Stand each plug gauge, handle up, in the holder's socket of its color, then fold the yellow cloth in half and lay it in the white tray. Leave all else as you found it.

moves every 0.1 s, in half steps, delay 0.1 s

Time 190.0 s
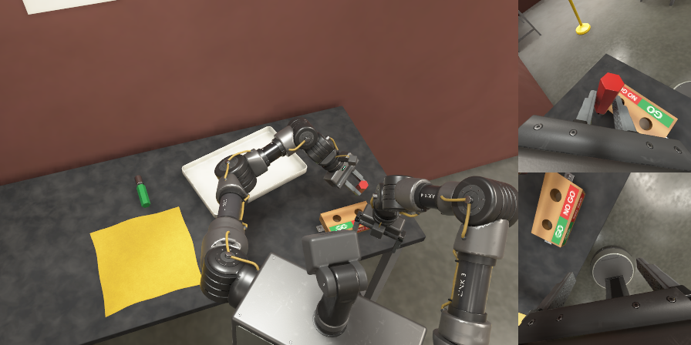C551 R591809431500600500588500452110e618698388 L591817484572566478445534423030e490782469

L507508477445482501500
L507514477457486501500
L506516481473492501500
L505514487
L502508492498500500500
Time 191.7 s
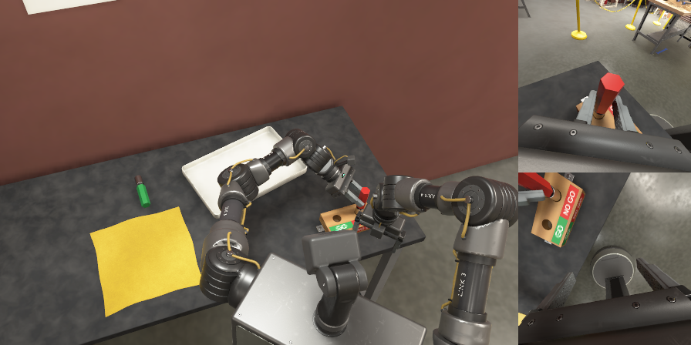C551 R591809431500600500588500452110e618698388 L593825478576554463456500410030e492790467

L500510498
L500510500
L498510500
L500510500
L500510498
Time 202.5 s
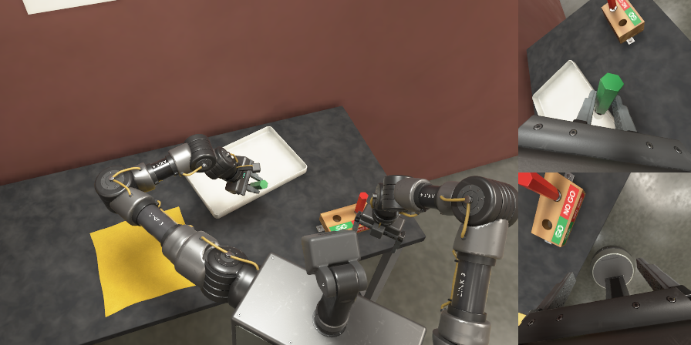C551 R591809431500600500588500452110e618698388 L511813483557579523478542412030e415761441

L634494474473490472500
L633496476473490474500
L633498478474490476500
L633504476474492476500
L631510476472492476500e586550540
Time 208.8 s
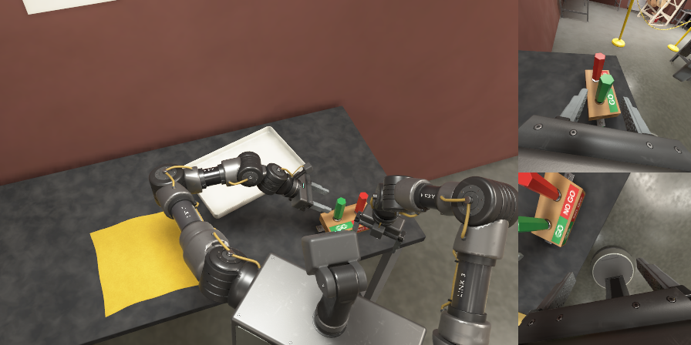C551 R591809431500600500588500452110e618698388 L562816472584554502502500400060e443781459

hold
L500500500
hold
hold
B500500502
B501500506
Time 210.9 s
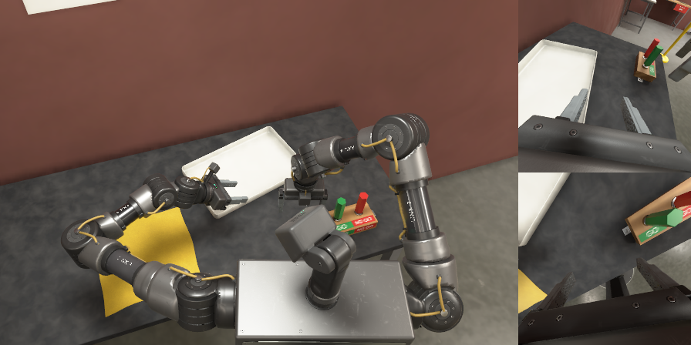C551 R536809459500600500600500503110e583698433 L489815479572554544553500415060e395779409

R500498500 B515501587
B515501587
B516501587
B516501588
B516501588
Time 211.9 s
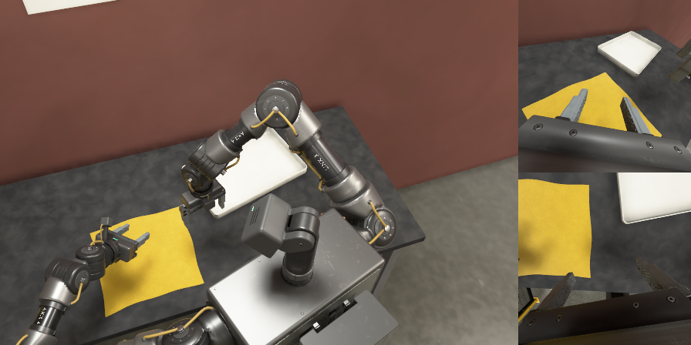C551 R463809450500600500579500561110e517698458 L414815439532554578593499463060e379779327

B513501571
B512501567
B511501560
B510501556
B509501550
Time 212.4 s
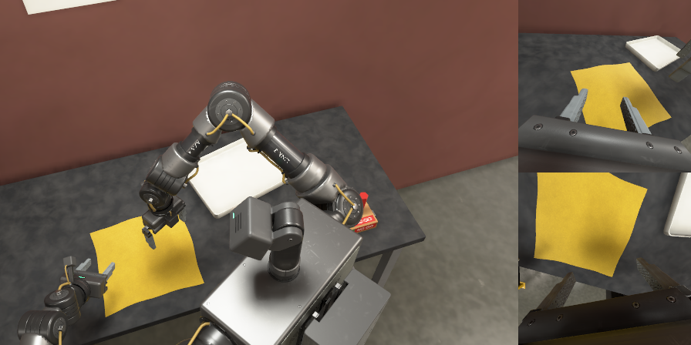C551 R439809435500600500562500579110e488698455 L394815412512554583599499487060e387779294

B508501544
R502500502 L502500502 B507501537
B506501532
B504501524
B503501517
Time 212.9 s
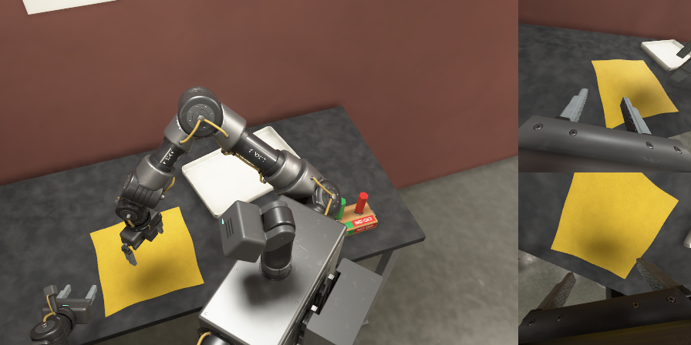C551 R427809424500600500549500587110e471698450 L385815394499554584600500501060e396780276

L502498502500502500500 B502501510
R502498502
R502500502
hold
hold
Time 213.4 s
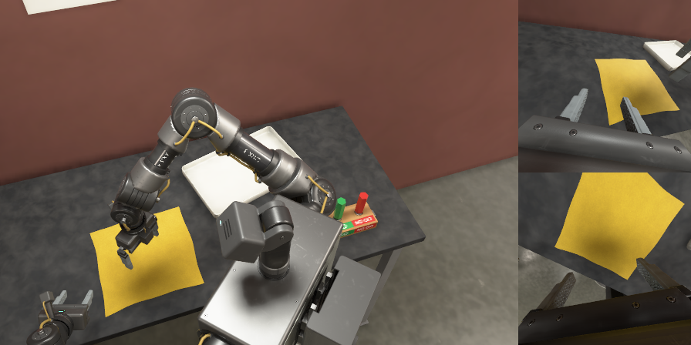C551 R425809422500600500547500588110e468698449 L384815392498554584600499503060e398780272

hold
R499502504500510500460 L502500500498500500490
R496504509500522500460 L505502503496500499500
R492506517500540500460e491522533 L511504506494498499500
R491508523500556500460e489530543 L513504507490498498500
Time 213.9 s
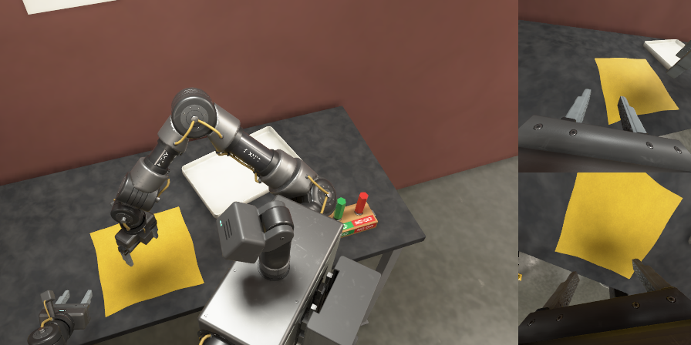C551 R424809423500600500556500583089e467699450 L385815392498555583600499503050e398779273

R490512529500570500468e492530541 L519506508487498495500
R490514531500574500500e494524531 L522508511485496495500
R488512530500574500500 L528510512481496494500
R488512528500574500500 L532510513478496496500
R490512529500574500500 L538512516476494495500
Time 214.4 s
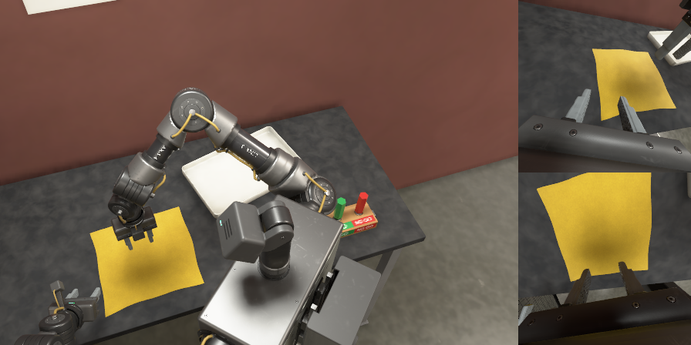C551 R421812430500600500593500536050e465705459 L390817394498565576600496506050e394778279

R490512531500576500500 L539514518475494495500
R487512532500576500500 L541512519473494492500
R487514534502576500500 L541512517473494492500
R487516534502574500500 L541514517475494495500
R486516536500576500500 L543516517475494495500e481462590
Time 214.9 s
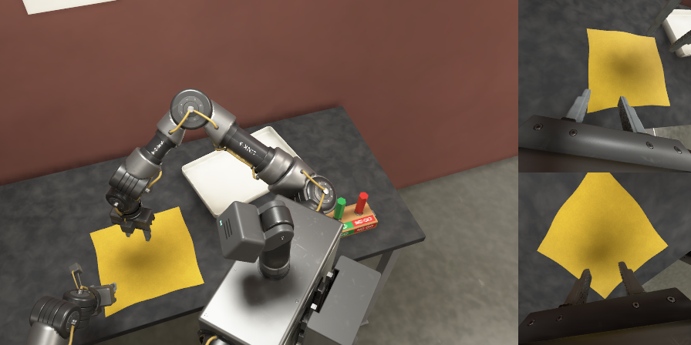C551 R418816438500600500596500471050e464712466 L400820398499580560599492513050e387773296

R484516538500576502500 L543516517475492495500e485446593
R486518540500574500500 L543516517474492497500e489436594
R486518536500574500500 L543516517474492497500e496440597
R486518536500576500500 L542516515472492496500e500444598
R485516534502576500500 L538516514472492496500e509442596
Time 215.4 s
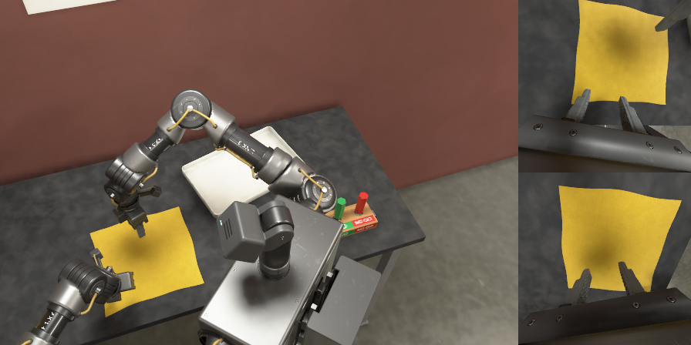C551 R415820447500600499558499418050e463720473 L411825403499591541597492521050e384761319

R487520532502576500500e499528516 L536518512472492496500e515446595
R488518530502576500500 L534518511472492496500e522448592
R488516530500574500500 L532518511472492496500e525456589
R490520527500574500500 L533522509474492497500e530460584
R488516526500576500500 L529520510478492499500e531462576
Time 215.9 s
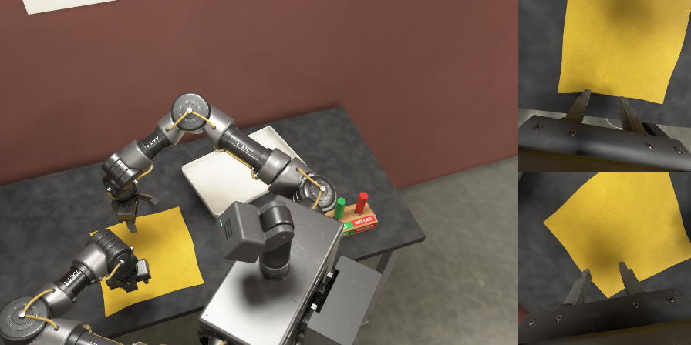C551 R411825455501600500495500400050e462727477 L420830406500598518595495530050e388748342

R491518525502576500500 L527522508480494500500e531472568
R491516525502576500500 L525522507482494498500e527490559
R492518521500574500500 L521522506486496497500e521502545
R492520521500574500500 L517522508490498500500e515512536
R492522521500574500500 L513520505494498501500
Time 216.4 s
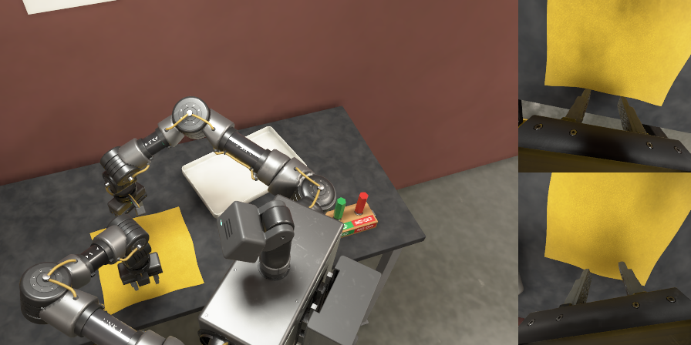C551 R409829461501600500435500424050e462735481 L426835408500600502594499535050e394743359

R492522521502568500500 L513518505496498499500
R491530523502554500500 L509516504
R489538522500538500500 L507512504
R492538521500522502500 L504508503
R495530515 L502506500
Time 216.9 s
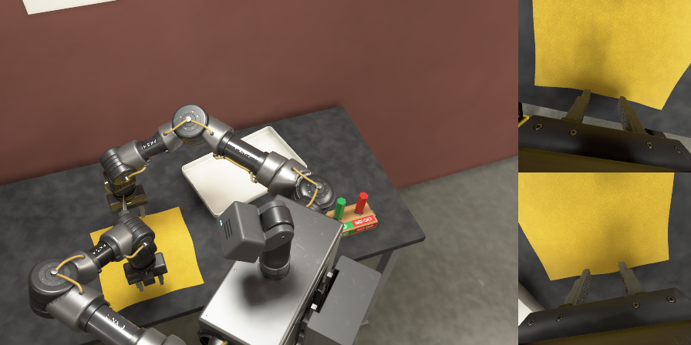C551 R406837466501600500407500463050e461743482 L428839409500600500593500536050e396746363

R498516508
hold
hold
L500500500
hold
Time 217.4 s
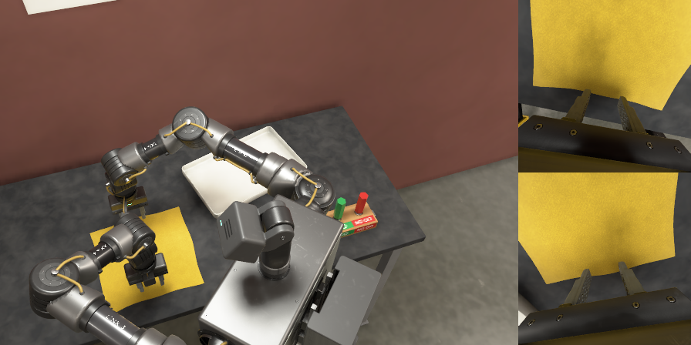C551 R406840468500600500407500464050e461747483 L428840409500600500593500536050e396747363

hold
R500508500 L500508500
R498518500 L500520500
R498534500 L498534500
R498544502 L498542502500502502500
R500544502500502498500 L498542500
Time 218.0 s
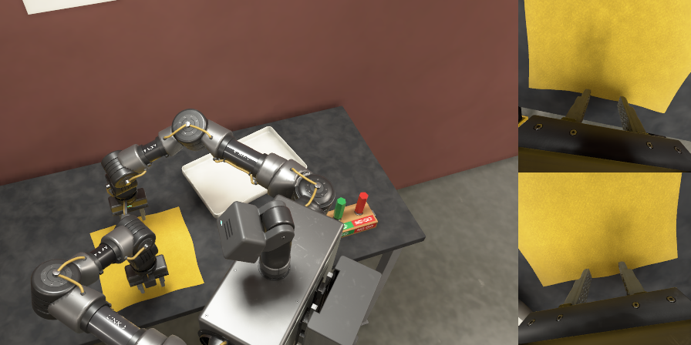C551 R406843468500600500407500464050e460749482 L428843409500600500593500536050e396750364

R500534502 L500534502
R502520500 L500522500
R500510498 L500510500
hold
hold
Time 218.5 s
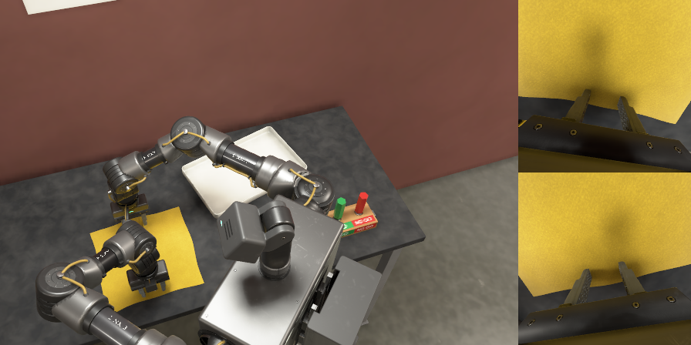C551 R406850468500600500406500465050e459754481 L428850410500600500594500535050e397755365

hold
hold
R500508498
hold
hold
L500506500
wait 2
R500508498498500500490 L500506500500500498490
R500508498498500500490 L500506500500500498490
R500508500498500500490 L500506500500500500490
R500508500500498500490 L502506500500500500490
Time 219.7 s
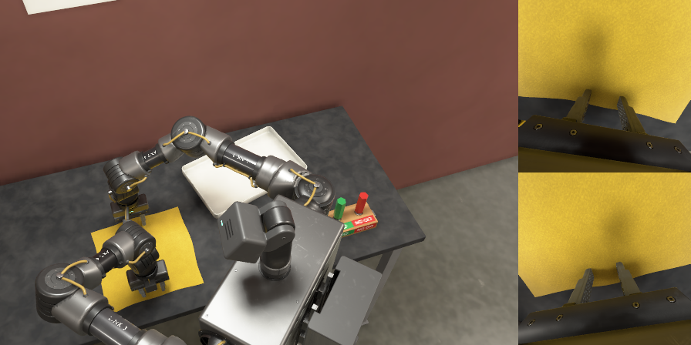C551 R406850468500600500406500465041e459754481 L428850409500600500594500535042e396755364

R500508500500498500490 L502506500500500500490
R500508500500500500490 L500506500500500498490
R500508500498500500490 L498506500500500500490
R500508498498500500490 L498506500500500500490
R500508498498500500490 L500508500500500500490
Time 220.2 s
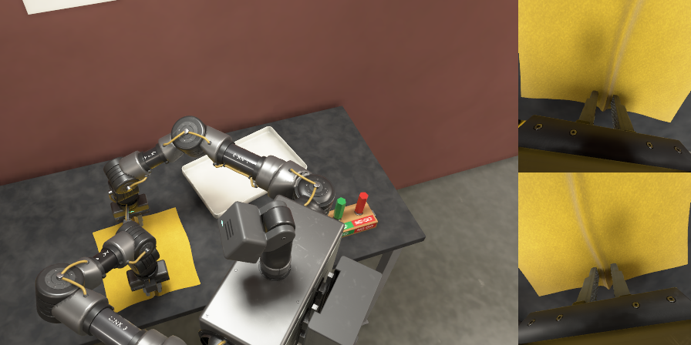C551 R406850468500600500406500465023e460754482 L428850409500600500593500536023e396755365

R500508500500500500493 L500508500498500500490
R498508500500500500493 L500506500498500500493
R498510500 L498506500500500500493
R498508500498500500495
L498508500
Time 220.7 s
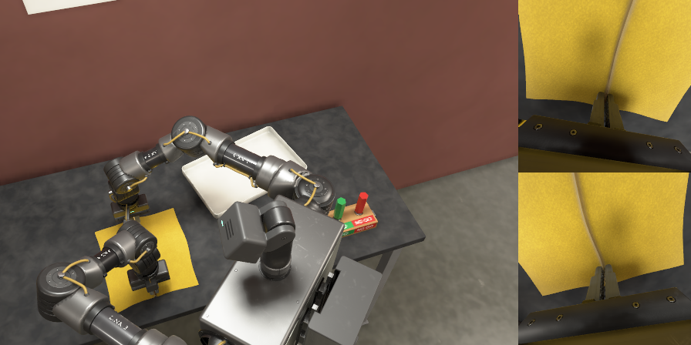C551 R406850468499600500406500465005e460754482 L428850410500600500594500535005e397755365

hold
R500510500
hold
L498506500
R498508500
L498508500
hold
hold
hold
R498510500 L498506500
hold
L498508500
R498508500
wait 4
R498510500 L498506500
hold
R498508500 L498508500
hold
hold
hold
R498510500
hold
R498508500
hold
hold
hold
R498510500
L496506499
R498508500
L498508500
hold
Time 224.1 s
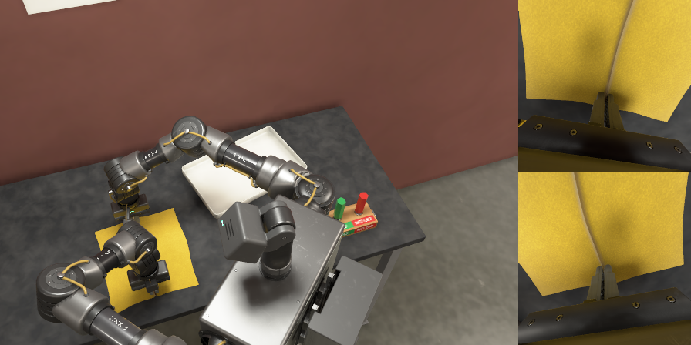C551 R406850468500600500406500465002e460754482 L428850410500600500593500536004e397755365

hold
R498510500
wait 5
L498502502 B500500500
hold
L498502502500500500495
hold
hold
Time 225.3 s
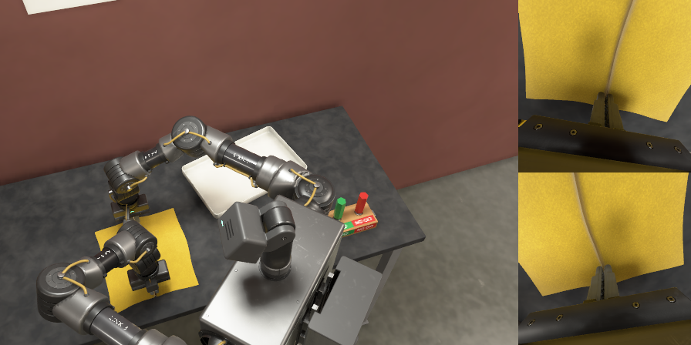C551 R406850468500600500406500465002e460754482 L428850410500600500593500536003e397755365

hold
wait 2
L498502502500500500510
L498502502500500500507
hold
hold
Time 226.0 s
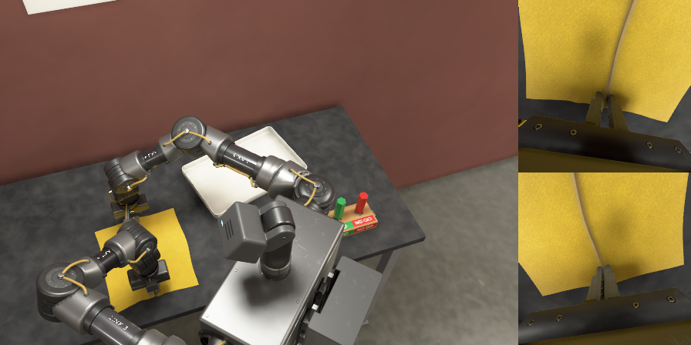C551 R406850468500600500406500465002e460754482 L428850410499600500593501536011e397755365

L500502500500500500497
hold
L498502500500500500506
hold
hold
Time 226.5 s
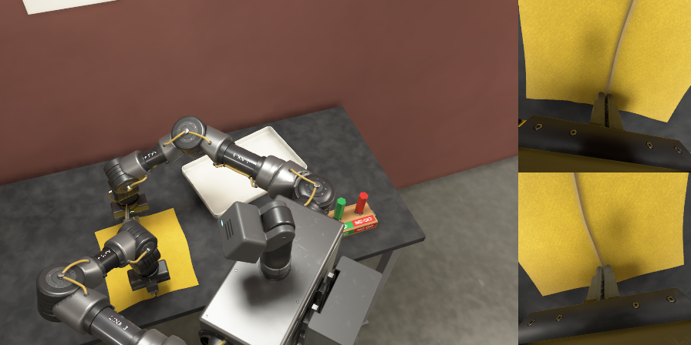C551 R406850468500600500406500465002e460754482 L428850410499600500593501536003e397755365

hold
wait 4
L498504502498500498500
hold
hold
L498504502500500500493
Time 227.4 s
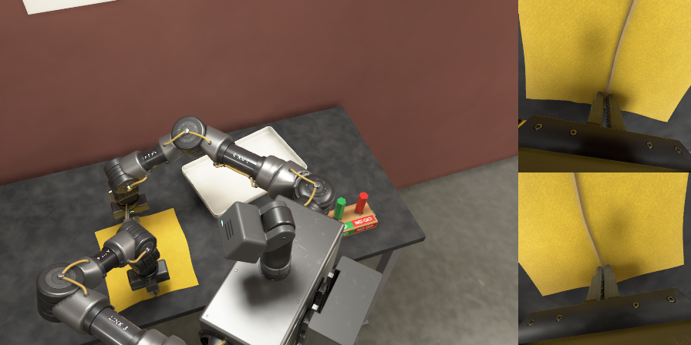C551 R406850468500600500406500465002e460754482 L428850410500600500593500536008e397755365

hold
hold
hold
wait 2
R498504500 L496500501
R498494500500498500500 L494496499500502500500
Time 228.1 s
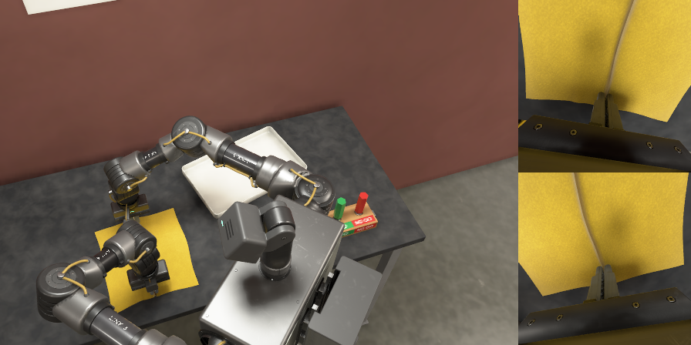C551 R406850468500600500406500465002e460754482 L428850410500600500593500536003e397755365

R498476500500498502500 L494478499500502502500
R498454500499500504500 L498456500499500504500
R500428500496500507500 L502430500496500507500e517422516
R502412500494500511500 L502414500495500513500e528396522
R502400502492500517500 L500402500492500517500e545374528
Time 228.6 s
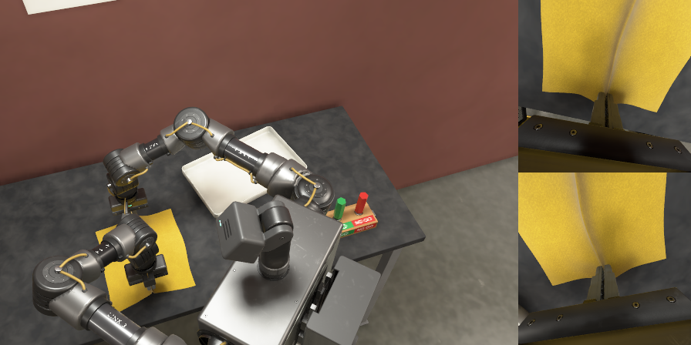C551 R405840468496600499407496464002e462749485 L427840410496600499594504535003e398748365

R502396502492500519500 L500398500492500519500e556378526
R500390500492500521500 L500394500492500521500e569372522
R500394498492500521500 L500396498492500521500e570388516
R500408498492500519500 L500408498492500519500e561412511
R498424500493500515500 L500424500493500515500e556428505
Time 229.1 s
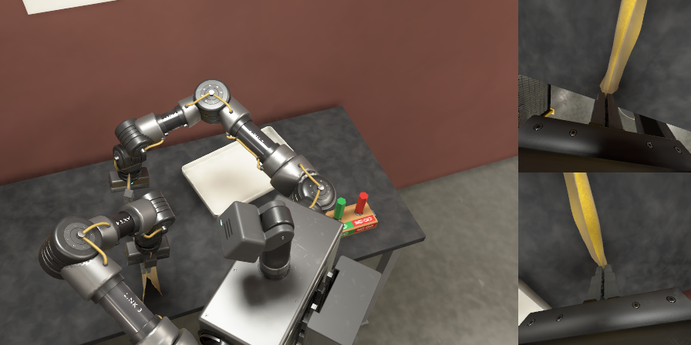C551 R405813468479597492409477465002e474734496 L427814410479598492591522534003e411717371

R498446502496500511500 L498446500494500511500e548442504
R498466500 L498466500496500507500e536458501
R498484500499500504500 L500484500
hold
L498500500
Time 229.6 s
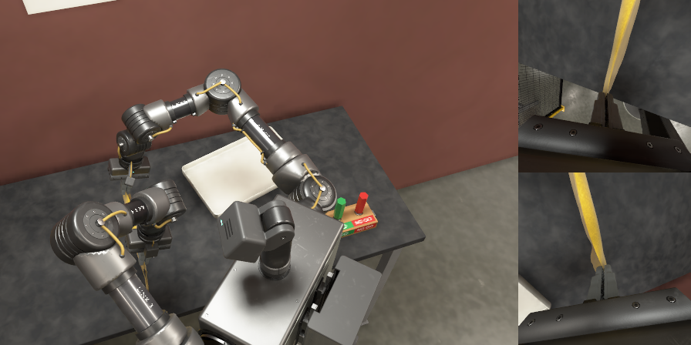C551 R405803468472595489411470466002e480728499 L427803410473596489590529533003e422704371

hold
hold
hold
hold
L502498498
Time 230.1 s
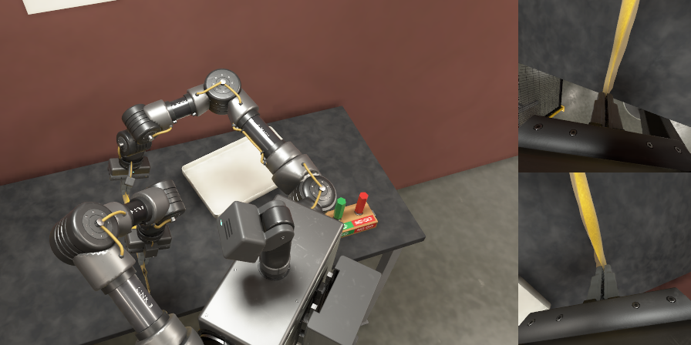C551 R405803468472595489411470466002e480728500 L427803410473596489590529533003e422704371

hold
hold
hold
B500500498
B500500491
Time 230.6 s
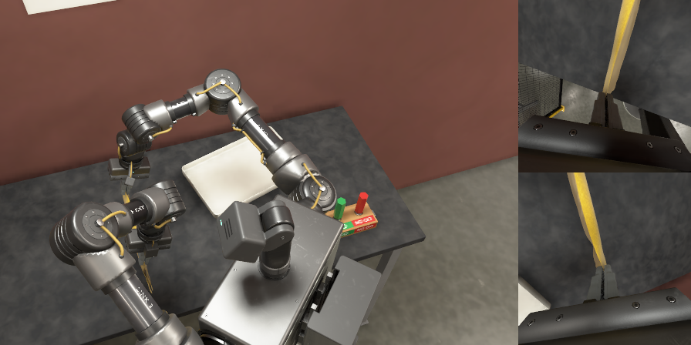C551 R405803468472595489411470466002e480728500 L427803410473596489590529533003e422704371

B500500479
R504498503 B500500466
L504500503 B500500454
B500500443
R504500502 L504500502 B500500435
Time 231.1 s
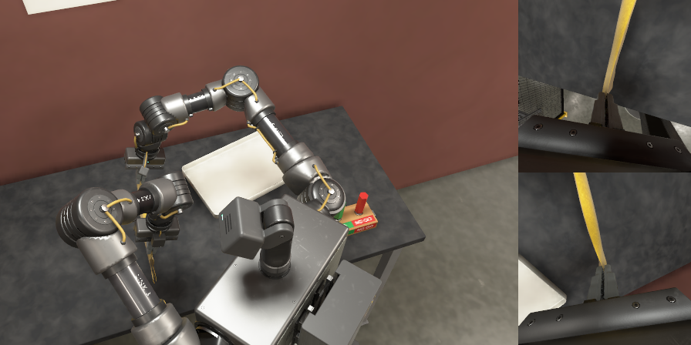C551 R417803481471595493408470476002e493728503 L433803420472596492593529523003e422704381

B500500429
R502500500500502500500 B500500424
B500500420
B500500420
B500500422
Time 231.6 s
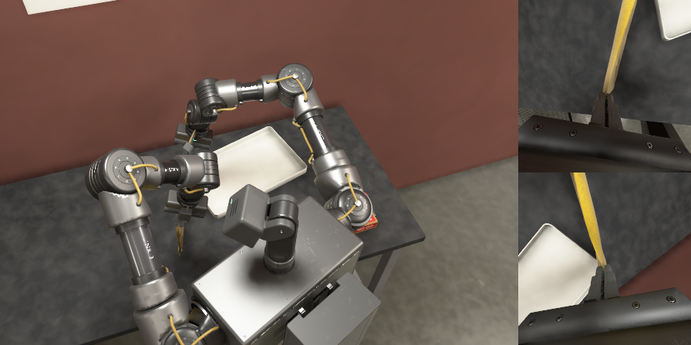C551 R453803506470595501405470502002e530728507 L451803443471596500596529497003e430704407

B501500425
B501500431
B500500439
B500500448
B500500459
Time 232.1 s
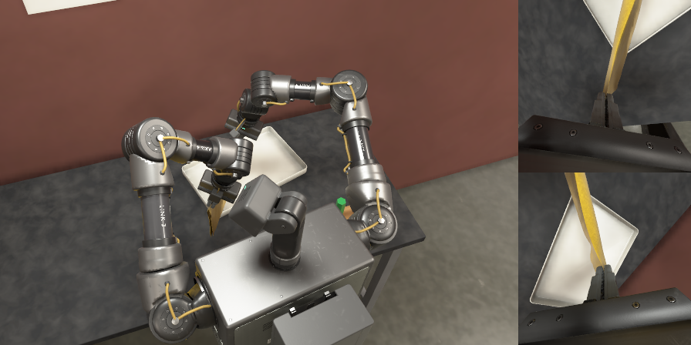C551 R490803519471595508408470526002e567728501 L473803459472596507592529473003e444704430

R497498499 B501500471
R496500500 B501500484
R493500499 L495500498
hold
hold
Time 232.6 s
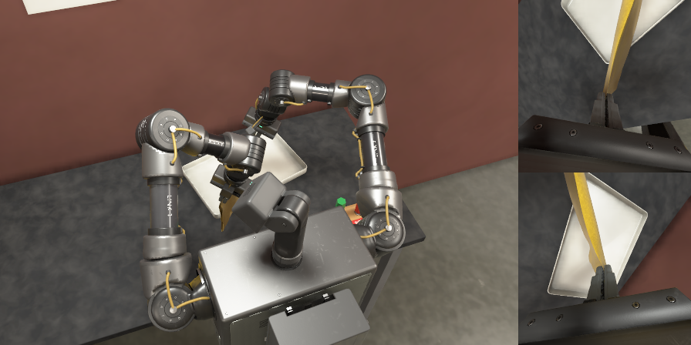C551 R501803522472595510411470533002e579728496 L480803463472596510590529467003e450704438

hold
hold
hold
hold
hold
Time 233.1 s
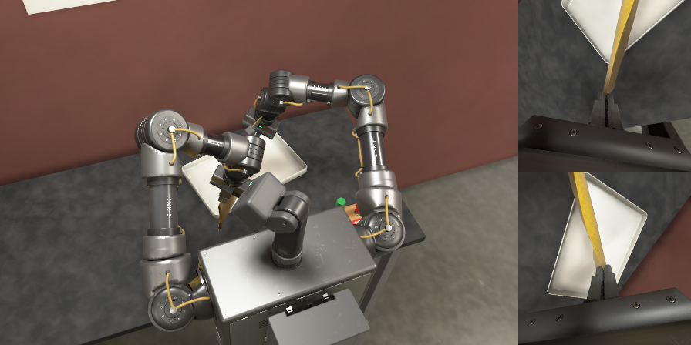C551 R501803522472595510410470533002e578728497 L479803463472596510590529467003e450704438

hold
hold
hold
R502500508500504500500 L495500512500504500500
R504500520499508498500 L488500527500508500500
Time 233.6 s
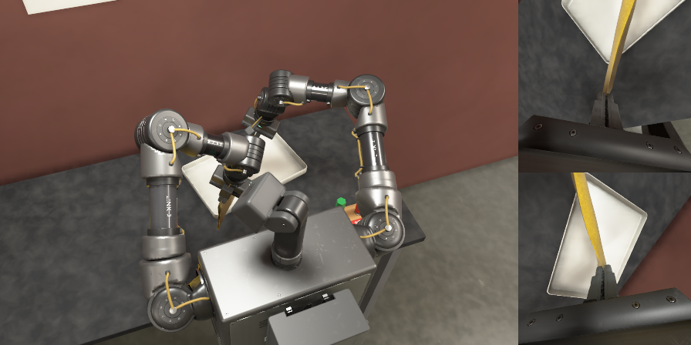C551 R501803522472595510410470533002e578728497 L479803463472596510590529467003e450704437

R510502538499516498500 L476500552499516498500
R513502557499524498500 L468502575499522498500
R516504574500530500500 L460502602499530498500e483514507
R516504583502534499500 L455502621502534499500e490518510
R519502588502538499500 L450502633503538501500e496524514
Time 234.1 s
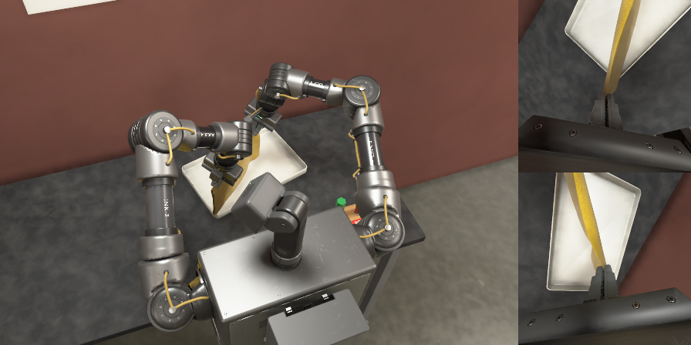C551 R503804534475596514418471549002e576729497 L472804480475596513583528451003e446706439

R518502586502538499500 L450502637503538501500
R516502583502538499500 L453502638503538501500e505552529
R514502579503538501500 L458502638504538500500e507570537
R511502569503534501500 L462504626505534502500e516576537
R507502558503528501500 L469502604504528503500e531572531
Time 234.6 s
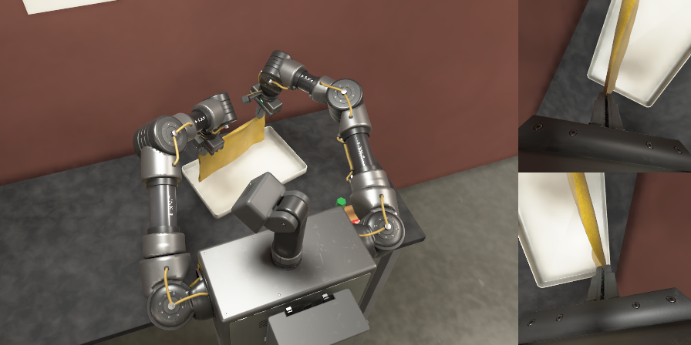C551 R507804555481596522438471573002e565732497 L460804514481596521563528428003e447717445

R504500541503520501500 L480500575504522503500e536558524
R505498525503512501500 L488500548504514503500
R503498510503506501500 L495500524
hold
hold
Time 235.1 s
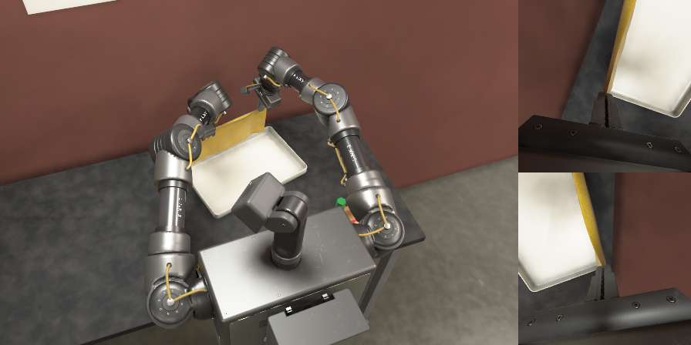C551 R508805563483595526448469579002e557735496 L456805528483595525553530421003e454730450

hold
hold
R501506497 L503506496
R503516494 L505516493
R509532488 L508532486
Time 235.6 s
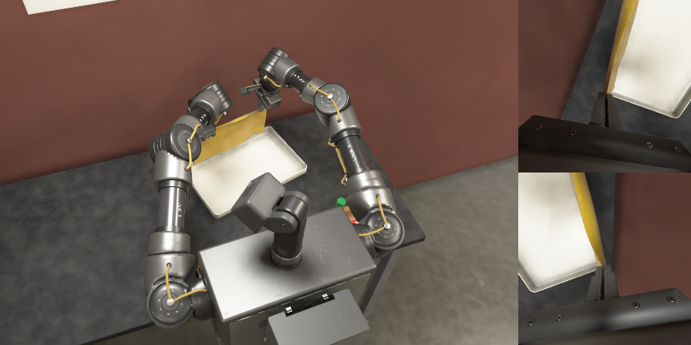C551 R508805563483595526448469579002e557735496 L456805528483595525553531421003e454730450

R513546482501500502500 L513544482501502502500
R518556471 L518554471503502501500
R524560464502500503500 L525560463
R529558457 L528558455503500501500
R530556451502500503500 L530556451
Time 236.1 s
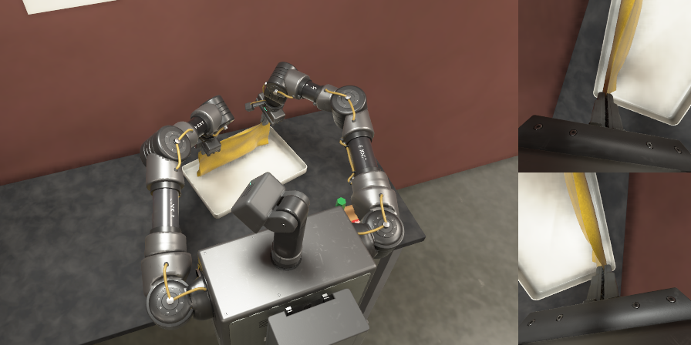C551 R513818556482595527448468579002e570741499 L461818521482595527552532421003e447733450

R534554449e568520503 L532552450502500503500
R534552449503500501500e564524501 L534552449
R532550450503500501500e555524499 L534550449503500501500
R530550451 L528550452503500501500
R527546458501500502500 L527546458
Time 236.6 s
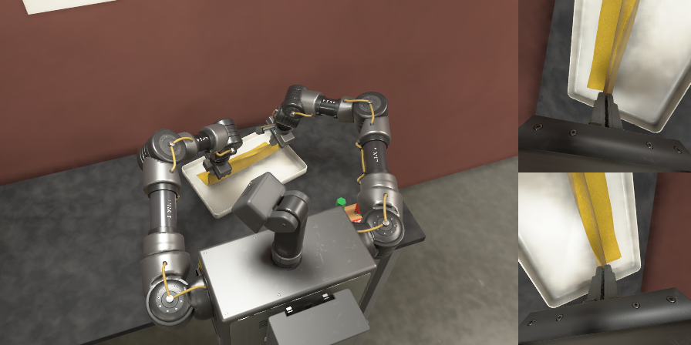C551 R521831544481594529449465578002e586748500 L469831509481594529552535422003e444737451

R524544461501500502500 L524544461501500502500
R523542467 L524542464501500502500
R523542467501500502500 L523542467e516518505
R518536471503500501500 L518536471501500502500e516518505
R516532475 L516532475
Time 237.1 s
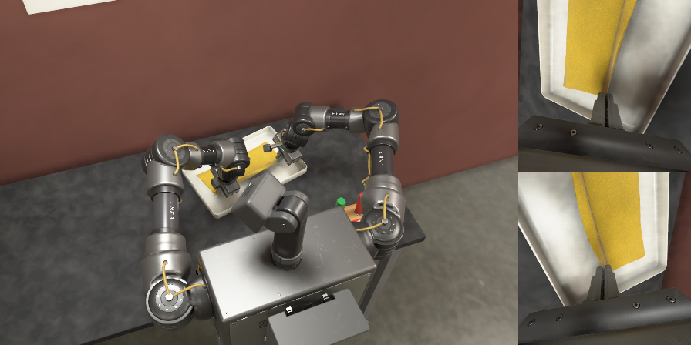C551 R527842535479593530449463578002e595754500 L475842500480593530551536422003e446743452

R511522483 L510522481
R507516487 L507516487
hold
L501502497501502502500
R501500502501500502500 L500500500
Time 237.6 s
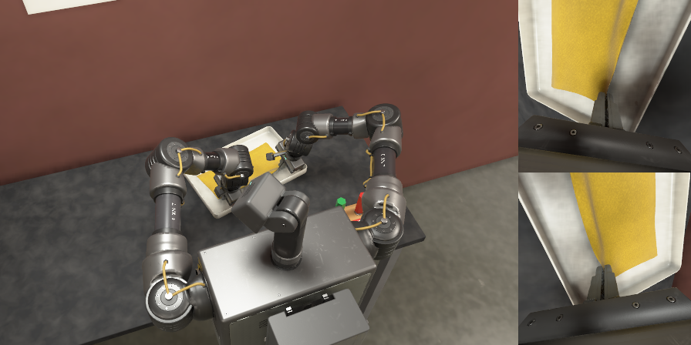C551 R529847532480593531449463578002e598758499 L477846497479593530551537422003e447747453

hold
R502500499
hold
hold
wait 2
L498500501
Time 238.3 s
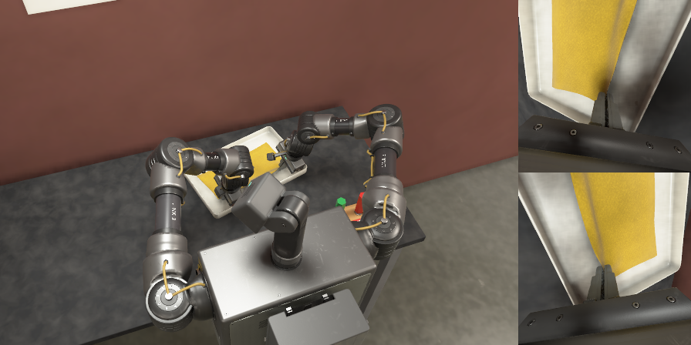C551 R529847532479593531449462577002e599758499 L477846497479593531551537422003e448747453

hold
hold
hold
R500500500500500500523 L500500500502500499523
hold
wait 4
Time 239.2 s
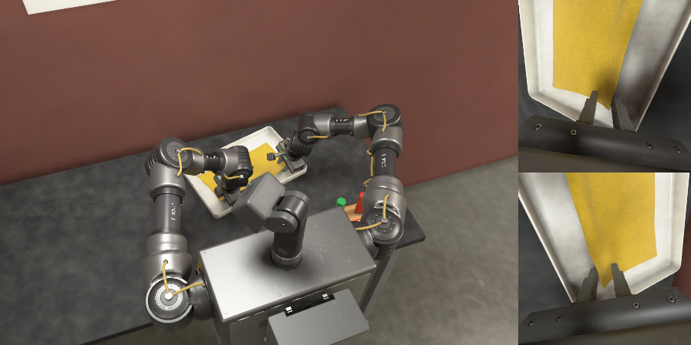C551 R529847532479593531449462577025e599758499 L477846497479593532551538423026e447747453

R499496498 L501496497
R501488497 L503490496
R503474494 L503474494
R508456489 L506458490
R508436486e511456496 L507436487
R507416487e510444494 L507418487
